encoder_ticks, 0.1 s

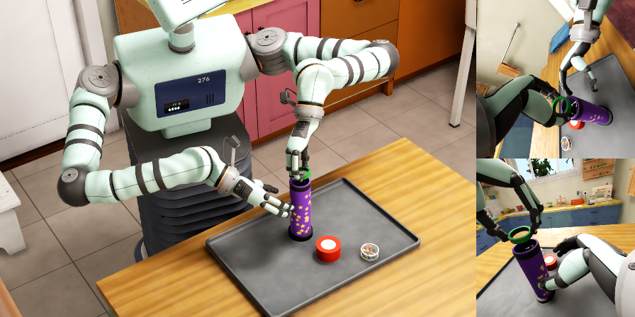R joints 82 41 -55 104 -144 53 -96, 569 90 129, -9 81 -58, 99 12 2, 60, tips 13 3 105, 18 75 105, 3 75 106. L joints 97 69 -54 108 109 -85 42, 564 139 194, 11 8 -99, -72 70 -2, 34, tips 13 -16 104, 17 -62 105, 3 -63 105. Torso joints 141. Base. Camera 1823 -345 1270, -77 21 -61, 30 95 -6
2981,2509,1427,3231,408,2647,951,60,13,3,105,18,75,105,3,75,106,3155,2837,1437,3282,3289,1082,2530,34,13,-16,104,17,-62,105,3,-63,105,141,0,0,2048

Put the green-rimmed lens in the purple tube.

2907,2496,1461,3236,379,2583,994,60,13,2,105,18,75,105,4,76,106,3148,2831,1436,3284,3280,1089,2527,19,14,-26,103,17,-54,104,4,-59,104,141,0,0,2048
